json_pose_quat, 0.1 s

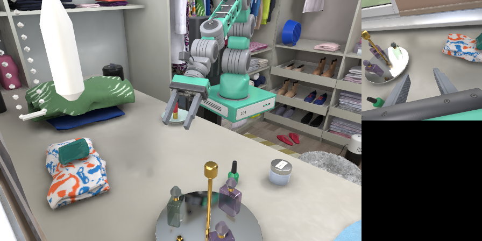R 371 -540 146, 40 -69 -61, -86 -50 0, 55. Camera 911 -883 475, -74 49 -45, 56 83 -1
{"arm": {"position": [0.371, -0.540, 0.146], "rotation": [0.221, 0.777, -0.447, 0.384], "gripper": 0.055}}

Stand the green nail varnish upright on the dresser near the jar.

{"arm": {"position": [0.411, -0.492, 0.143], "rotation": [0.199, 0.802, -0.406, 0.391]}}
